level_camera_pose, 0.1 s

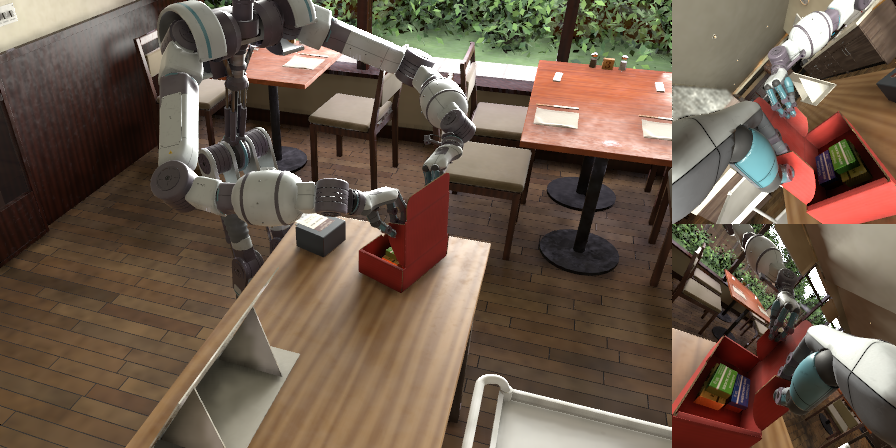R 156 917 1398, 47 88 7, 71 -42 56, 1, tips 21 37 153, 30 59 154, 6 58 153. L 278 920 1537, -3 88 -47, 50 42 75, 2, tips 21 -36 153, 29 -56 153, 6 -59 152. Base. Camera 1111, -1 54 84, 100 1 0
R539729600547588507571458556001t500500500i500500500m500500500 L569730634497588453550542575002t500500500i500500500m500500500 B500500500

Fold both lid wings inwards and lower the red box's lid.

R538731602552585503568456559000t502515496i499490496m500497498 L567731635502585448553544573000t502484496i500507497m500503499
